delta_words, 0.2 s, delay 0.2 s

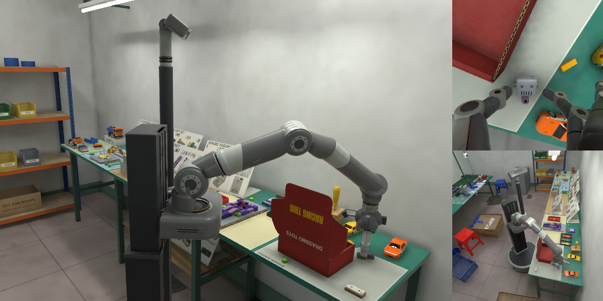R 589 710 1263, 3 100 7, 39 -8 92, 60, tips 0 -43 176, 30 125 157, 0 40 178, -30 124 157. Base. Camera 1558, 1 24 97, 100 -3 0

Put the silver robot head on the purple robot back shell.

R down 12 tipaway 0 open 1t500500500i500499501m500500500r500500501
